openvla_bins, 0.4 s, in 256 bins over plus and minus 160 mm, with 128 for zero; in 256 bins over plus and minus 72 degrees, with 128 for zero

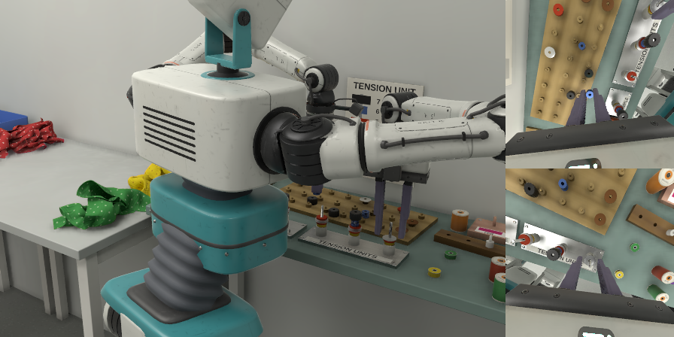R 286 127 1239, -1 95 32, 92 13 -36, 37. L 155 41 1425, 0 95 32, -20 32 -93, 17. Base. Camera 585, 0 -95 -33

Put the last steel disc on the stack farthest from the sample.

135 96 150 128 128 128 74 125 122 78 129 106 120 20 128 128 128
